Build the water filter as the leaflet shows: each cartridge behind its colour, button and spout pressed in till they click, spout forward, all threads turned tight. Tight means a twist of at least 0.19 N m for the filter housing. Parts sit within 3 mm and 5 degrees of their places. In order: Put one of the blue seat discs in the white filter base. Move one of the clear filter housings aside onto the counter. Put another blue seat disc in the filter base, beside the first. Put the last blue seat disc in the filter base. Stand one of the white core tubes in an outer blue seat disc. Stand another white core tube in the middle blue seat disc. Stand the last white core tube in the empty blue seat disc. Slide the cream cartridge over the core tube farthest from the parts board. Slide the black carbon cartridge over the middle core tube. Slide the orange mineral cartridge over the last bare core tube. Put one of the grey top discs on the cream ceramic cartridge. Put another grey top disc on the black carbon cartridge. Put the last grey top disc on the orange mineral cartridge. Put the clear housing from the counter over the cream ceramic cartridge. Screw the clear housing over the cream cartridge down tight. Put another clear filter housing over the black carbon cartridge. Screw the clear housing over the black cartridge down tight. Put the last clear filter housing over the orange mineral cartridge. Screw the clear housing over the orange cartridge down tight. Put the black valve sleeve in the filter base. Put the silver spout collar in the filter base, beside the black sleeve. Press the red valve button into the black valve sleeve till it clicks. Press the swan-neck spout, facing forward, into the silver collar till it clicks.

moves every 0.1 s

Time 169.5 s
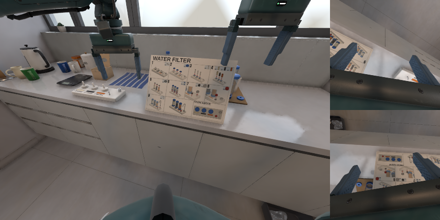C539 R556524329500600500400500499110e599488270 L463541346500600500400500498110e415499290

hold
R500498500 L500498500
R500494500e500494500 L500494500e500494500
R500487500e500487500 L500487500e500487500
R500481500e500481500 L500481500e500481500
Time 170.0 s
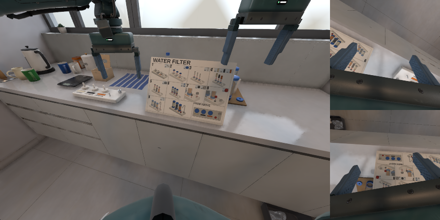C539 R556524329500600500400500499110e599488270 L463541346500600500400500498110e415500290

R500477500e499479500 L500477500e501479500
R500475500e499478500 L500475500e501478500
R500475500e499478500 L500475500e501478500
R500477500e500478500 L500477500e500478500
R500479500e500478500 L500478500e500478500
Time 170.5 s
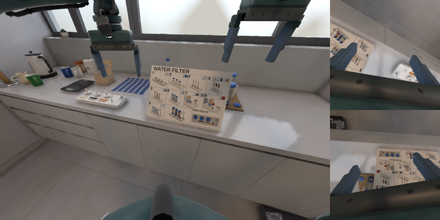C539 R556523329500600500400500499110e599488270 L463540346499600500400499499110e415500290

R500479500e500478500 L500479500e500478500
R500479500e500478500 L500479500e500478500
R500478500e500478500 L500479500e500478500
R500479500e500478500 L500478500e500478500
R500479500e501479500 L500479500e500479500
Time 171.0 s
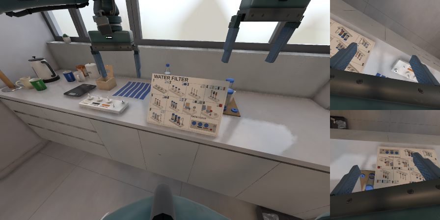C539 R556523329500600500400500499110e599488270 L463540346500600500400500498110e415500290

R500479500e500479500 L500479500e500479500
R500479500e500479500 L500479500e500479500
R500479500e500479500 L500479500e500479500
R500480500e501479500 L500480500e500479500
R500482500e501480500 L500482500e499480500
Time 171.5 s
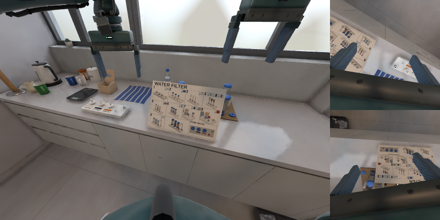C539 R556523329500600500400500499110e599487270 L463540346499600500400499499110e415498290

R500486500e502481500 L500486500e498482501
R500492500e502488500 L500493500e498489501
hold
hold
hold
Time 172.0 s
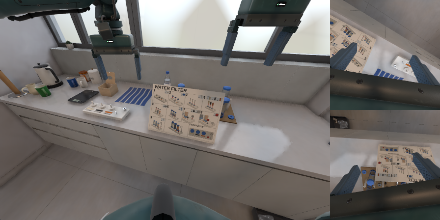C539 R556525329500600500400500499110e599488270 L463542346500600500400500498110e415499290

hold
L500499500
R500500500 B504499500
B514495500
B528490500
B541485500
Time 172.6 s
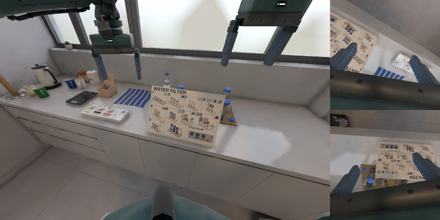C539 R556524329500600501400500499110e599488268 L463541346500600501400500498110e414499289

B551482500
B558479500
B559479500
B557479500
B551482500
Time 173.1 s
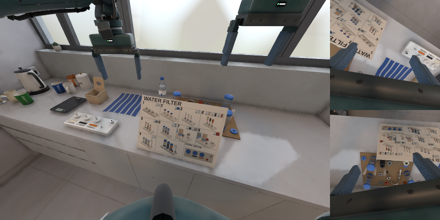C539 R556525329500600500400500499110e598488267 L463542346499600500400499498110e414499287

B542485500
B530490500
B515494500
hold
hold
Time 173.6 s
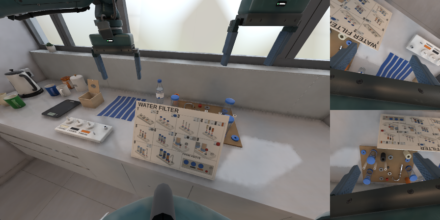C539 R556525329500600500400500499110e599488270 L463542346499600500400499498110e415499291

hold
hold
hold
hold
hold
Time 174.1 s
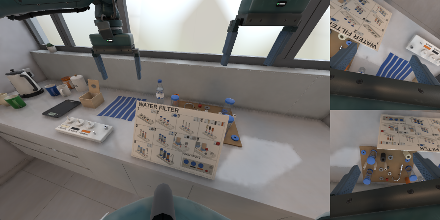C539 R556525329500600500400500499110e599488270 L463542346500600500400500498110e415499291

hold
L499500500
R501502501500502500500 L496500497
R503505501500504500500e505506503 L491500494
R506511503500509500500e509510505 L483500488
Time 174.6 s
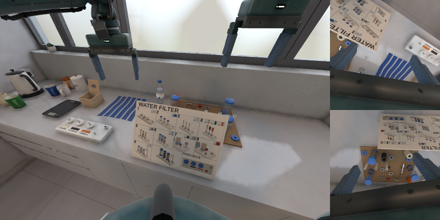C539 R557526329500600500400500503110e600489270 L460542345500600500400500498110e413499290

R509516505500513500500 L475500482
R511520506500516500500 L466499476
R513522506500518500500e511511502 L460499472
R514523507500520500500e512514504 L458499470
R514524508500520500460e511513504 L458500470
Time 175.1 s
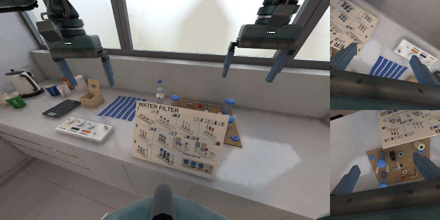C539 R563537332500600500406500534110e606494272 L442542331500600501400500498110e395502278

R514524508500519500460e510512503 L458500470
R514524508500519500460e511515504 L458500470
R513523507500520500463e510514503 L463500474
R514524507500520500500e508511502 L469499479
R514524508500520500500e510515503 L479499485
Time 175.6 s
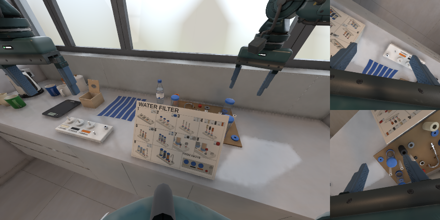C539 R571550336500600500424500565068e611501273 L423542318500600501400500499110e380510263

R514524508500519500500e510518505 L487500491
R514524508500519500500e510519505 L494500496
R514524507500520499500e509517504
R513523507501520499500
R514524507501519500500e507514502
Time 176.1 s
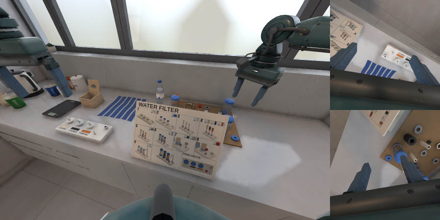C539 R578562340500600500452500587062e615510276 L420542316500600500400500499110e378512260

R514524507500519500500e507517503
R514524508500519500500
R514524508500520500500
R514523507500520500500 L500500500
R513523507500519500500e505515503
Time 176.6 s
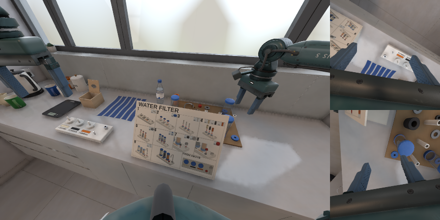C539 R585574344500600500485500599062e618516277 L421542316500600500400500498110e378512260

R513524507500519500500
R514525508500520500500
R514524508501520499500
R514523507501519500500
R514523507500519500500e503515502
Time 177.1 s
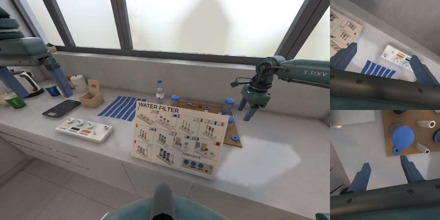C539 R591586348500600500517500599062e619523279 L421542316500600500400500498110e378512260

R514524507500519500500
R513525507500520500500
R514525508500520500500
R514527507500519499500
R514528508501519499500
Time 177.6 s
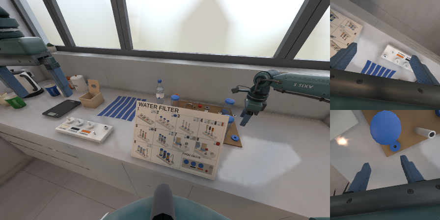C539 R599600352500600499553500585062e619529281 L421542316500600500400500498110e378512260

R513528508501519500500
R513529507500520500500
R513529507500519500500
R511528506501516500500
R509525505501512500500e498515505
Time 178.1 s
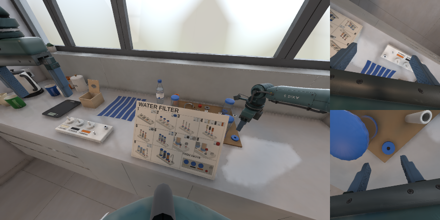C539 R605615356500600500577500563062e617536285 L421542316500600500400500498110e378512260

R506519503500508500500e499514502
R503513502e499509501
R501507500
R500502500
hold
hold
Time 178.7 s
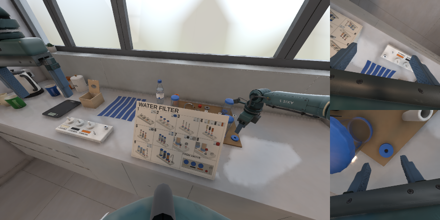C539 R607620356500600500580500560062e617540286 L421542316500600500400500498110e378512260

R500503500500501500500
R501509500
R502518501
R502525501501500499500
R501531501
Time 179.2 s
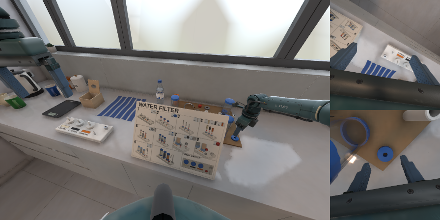C539 R607627357500600500581500559062e616543288 L421542316500600500400500498110e378512260

R501533500
R500529500
R500522500
R500513500
R500507500
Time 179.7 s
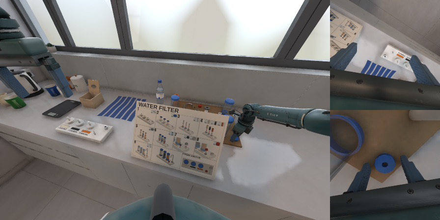C539 R607640357500600500581499559062e613550290 L421542316500600500400500498110e378512260

hold
hold
hold
R500500500500500500468
hold
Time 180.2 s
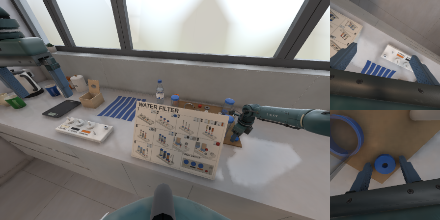C539 R607641357500600501581499559056e613550290 L421542316500600500400500498110e378512260

hold
hold
hold
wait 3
R500494501
R500487501
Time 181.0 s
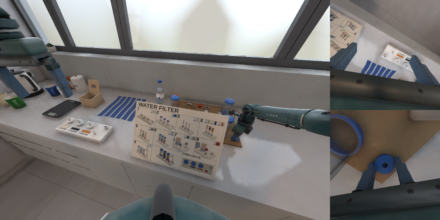C539 R607640357500600500581499559040e613550290 L421542316500600500400500498110e378512260

R500474500
R500463499
R500452500e508475491
R500447501e506474492
R500444501e505475492
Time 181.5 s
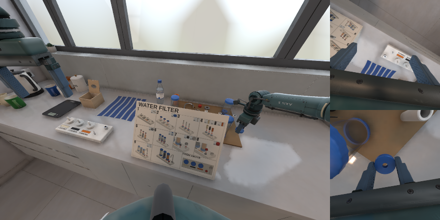C539 R607619357501600501581499559040e617539286 L421542316500600500400500498110e378512260

R500444500
R500449500
R500457500
R500470500
R500481500
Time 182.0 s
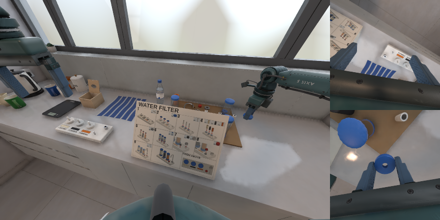C539 R607595357501600501581499559040e619531283 L421542316500600500400500498110e378512260

R500492500
hold
R500500500
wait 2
B501502506
B502505515
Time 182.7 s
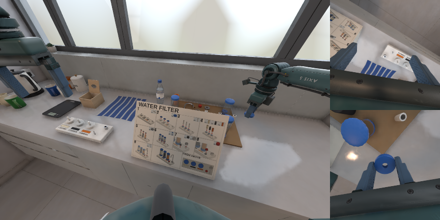C539 R607593357500600501581499559040e618530283 L420542316500600500400500498110e378512260

B504509527
B506513538
B508517549
B510520558
B511523565
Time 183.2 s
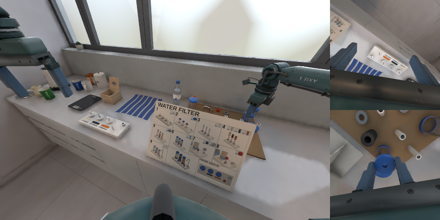C539 R607593357500600500581499559040e618530283 L420542316500600500400500498110e378512260

B511525571
B512527577
B512528581
B513529583
B512529582
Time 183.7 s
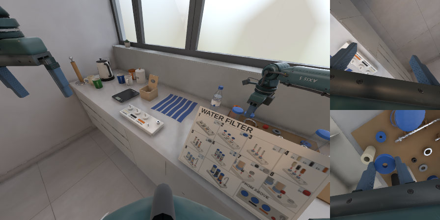C539 R607593357501600500581499559040e618530283 L421542316500600500400500498110e378512260

B512528581
B512527578
B511526574
B510524567
B509521559
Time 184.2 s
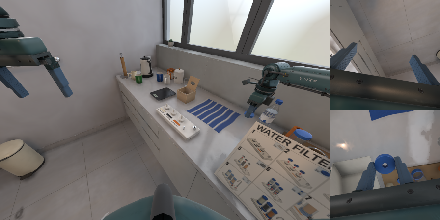C540 R608593357501600500581499559040e616530286 L421542316500600500400500498110e376512257

B509517551
B507514542
B505510531
B503506519
B502503509
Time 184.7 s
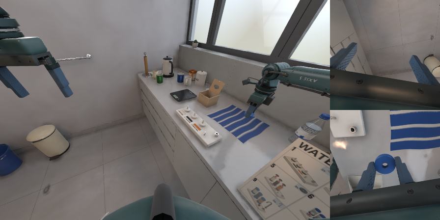C539 R608593357501600500581499559040e619530283 L421542316500600500400500499110e379512260

B508501509
B521502518
B537504532
R498501503499500500500 B550507543
B558508550
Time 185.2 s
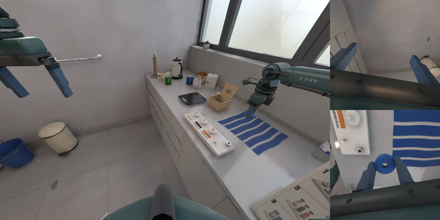C539 R607593357500600501581499559040e618530283 L420542316500600500400500498110e378512260

R500500501 B561508553
B559508552
R500500500 B553507547
B542505537
B528503525
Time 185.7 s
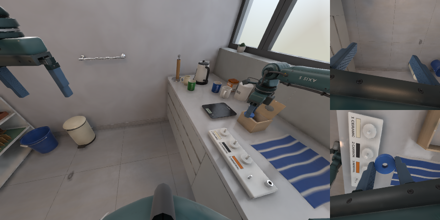C540 R607593357500600500581500559040e618530282 L421542316500600500400500498110e379512259

B512502512
hold
hold
hold
hold
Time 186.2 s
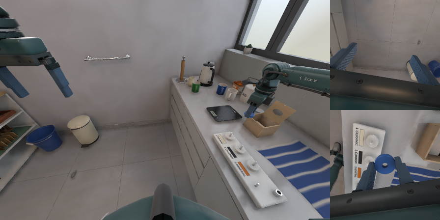C539 R607593357500600500581500559040e618530283 L421542316500600500400500499110e378512260

hold
hold
R498504499500498500500
R495510499500496500500
R491519498500493500500
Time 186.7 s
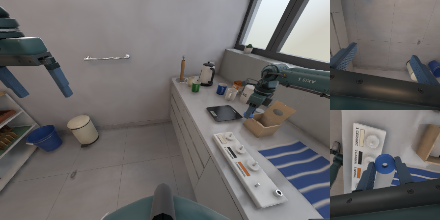C539 R607595357500600500579500561040e618531283 L421542316500600500400500498110e378512260

R486527497500489500500
R482537495500485500500
R481541496500484500500
R483540496500486501500
R486534497500489501500
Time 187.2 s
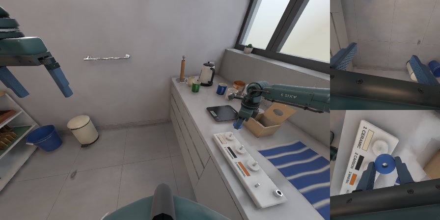C539 R598613355500600500563500578040e618537285 L421542316500600500400500499110e378512260

R492524498500493500500
R496514499
R498507499500499500500
hold
R500500500
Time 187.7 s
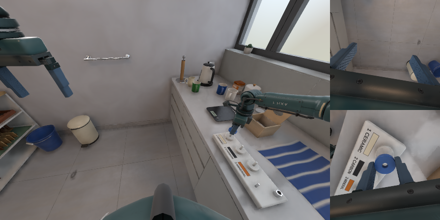C539 R596620354500600500558500582040e617540287 L421542316500600500400500498110e378512260

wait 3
R500500500
R500501500
R500502499
R500503499
R501504499501500501500
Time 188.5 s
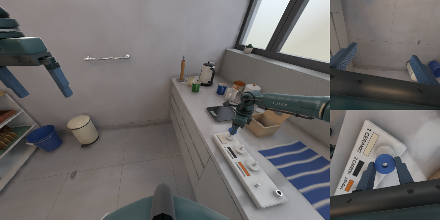C539 R596621354500600500558500582040e617540287 L421542316500600500400500498110e378512260

R501505499
R500506499
R500506499
R500506500
R500506500
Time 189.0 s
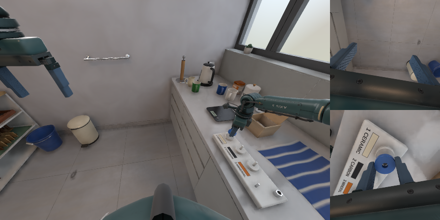C539 R596624354499600501558500582040e617542286 L421542316500600500400500498110e378512260

R500506500
R500505500
R500505500
R500506500
R500506500e498500502
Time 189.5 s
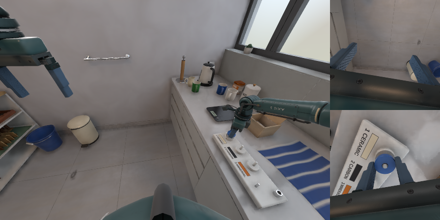C539 R596627354499600501558500582040e617543287 L421542316500600500400500498110e378512260

R500506500e498500502
R500506501e498501502
R500506500e499502501
R500505500
R500505500
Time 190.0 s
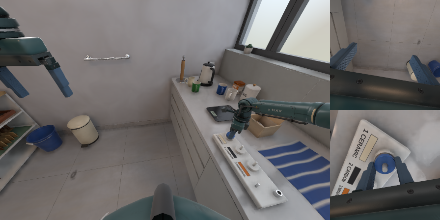C539 R596630354499600501558500582040e616543288 L421542316500600500400500499110e378512260

R500504500
R500502500
R500501500
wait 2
R500501500500500500515
hold
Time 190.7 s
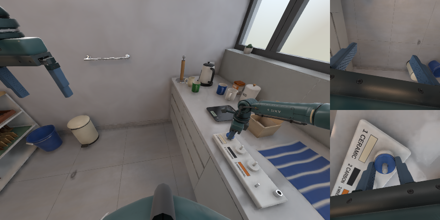C539 R596631354499600501558500582045e615544288 L421542316500600500400500498110e378512260

hold
hold
R500497500
R502493499500499500500
R506486497500497500500
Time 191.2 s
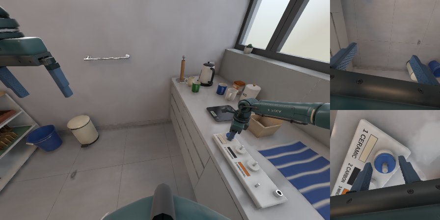C539 R596630354499600501557500582055e616544288 L421542316500600500400500498110e378512260

R511478494500495500500
R518471491500492500523
R525466488500489500500
R531464485499487500500
R534464483499486500500
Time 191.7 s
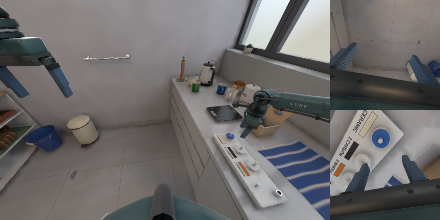C539 R605617349499600501546499589068e623538278 L421542316500600500400500498110e378512260

R535465482499485500500
R535465482500485500500
R532468484500486500500
R528473486499488500500
R521479489499490500500
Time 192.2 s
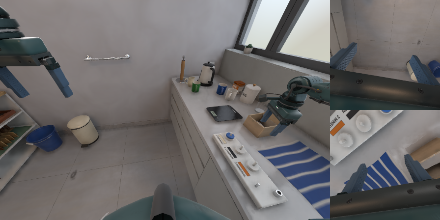C539 R623598340499600501519500598078e630536265 L421542316500600500400500498110e378512260

R514486493499494500500
R508493496500497499500
hold
hold
R500500500
hold
